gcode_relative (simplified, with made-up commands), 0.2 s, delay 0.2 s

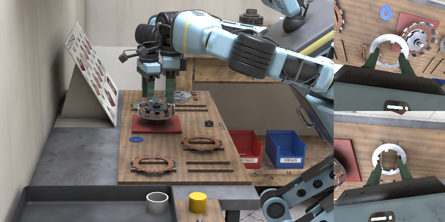R 602 -120 838, 0 -1 -100, 28 -96 0, 45. L 548 145 918, 0 1 -100, -4 -100 -1, 53. Base. Camera 667 1685 1374, -7 -95 -31, -100 6 3

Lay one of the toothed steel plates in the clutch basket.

T2 G91 G1 X12.7 Y-32.3 Z-14.7 A0.2 B-0.2 C0.6 S57.8
